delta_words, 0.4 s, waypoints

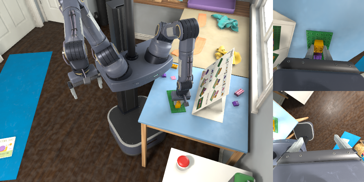R -238 704 620, 0 100 0, -86 0 -50, 110. L 241 1079 830, -1 98 17, -100 0 -7, 31. Base. Camera 1886, -2 75 66, 100 3 0

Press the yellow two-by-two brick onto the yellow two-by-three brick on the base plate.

R near 1 tipaway 0 L down 2 tipaway 0 open 15 B500500500
